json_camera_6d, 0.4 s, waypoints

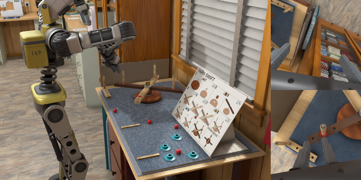R -116 -120 1828, 30 61 73, 84 19 -51, 26. L -326 -452 1981, 26 84 47, -43 -34 84, 110. Base. Camera 778, -2 -92 -39
{"right": {"position": [-0.116, -0.120, 1.828], "rotation": [0.452, -0.770, 0.451, 0.839, 0.194, -0.509], "gripper": 0.026}, "left": {"position": [-0.326, -0.452, 1.981], "rotation": [-0.867, 0.416, -0.273, -0.427, -0.340, 0.838], "gripper": 0.110}, "base": [0.000, 0.000, 0.000]}

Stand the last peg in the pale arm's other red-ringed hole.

{"right": {"position": [-0.187, -0.134, 1.869], "rotation": [0.395, -0.801, 0.450, 0.871, 0.170, -0.462], "gripper": 0.029}, "left": {"position": [-0.326, -0.452, 1.981], "rotation": [-0.867, 0.417, -0.273, -0.427, -0.339, 0.838], "gripper": 0.110}, "base": [0.000, 0.000, 0.000]}
